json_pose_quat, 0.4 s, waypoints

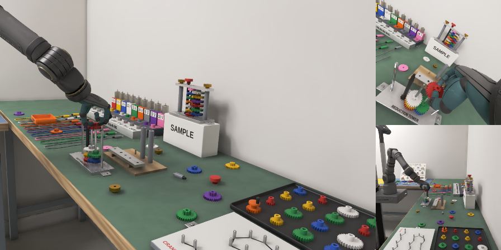R 476 -192 117, 8 25 -97, 99 -10 5, 6, tips 15 25 90, 15 51 92, 6 37 56. Base. Camera 125 -1029 333, 61 76 -22, 78 -62 7
{"arm": {"position": [0.476, -0.192, 0.117], "rotation": [0.065, -0.732, -0.669, -0.112], "gripper": 0.006, "thumb": [0.015, 0.025, 0.090], "index": [0.015, 0.051, 0.092], "middle": [0.006, 0.037, 0.056]}, "base": [0.000, 0.000, 0.000]}

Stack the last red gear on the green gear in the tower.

{"arm": {"position": [0.476, -0.192, 0.111], "rotation": [0.065, -0.731, -0.670, -0.112], "gripper": 0.003, "thumb": [0.015, 0.026, 0.089], "index": [0.015, 0.048, 0.091], "middle": [0.006, 0.037, 0.057]}}
